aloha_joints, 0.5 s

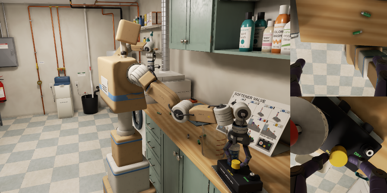R joints 36 42 54 53 -28 -108 32, 294 -711 106, 0 0 -100, 36 -93 0, 36, tips 0 -27 146, 0 26 146. L joints 132 48 -122 106 -84 26 -129, 367 369 275, 0 0 -100, 0 -100 0, 126, tips 0 75 146, 0 -74 147. Torso joints 617. Base. Camera -392 -1352 642, 36 90 -26, 92 -38 -2
[2.307, 0.844, -2.129, 1.847, -1.467, 0.450, -2.250, 1.00, 0.000, 0.075, 0.146, 0.000, -0.074, 0.147, 0.624, 0.733, 0.938, 0.927, -0.497, -1.879, 0.567, 0.28, 0.000, -0.027, 0.146, 0.000, 0.026, 0.146, 0.617, 0.000, 0.000, 0.000]

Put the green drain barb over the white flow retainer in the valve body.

[2.309, 0.846, -2.128, 1.852, -1.468, 0.450, -2.247, 1.00, 0.000, 0.075, 0.146, 0.000, -0.074, 0.147, 0.625, 0.736, 0.939, 0.923, -0.499, -1.878, 0.562, 0.36, 0.000, -0.031, 0.146, 0.000, 0.031, 0.147, 0.617, 0.000, 0.000, 0.000]
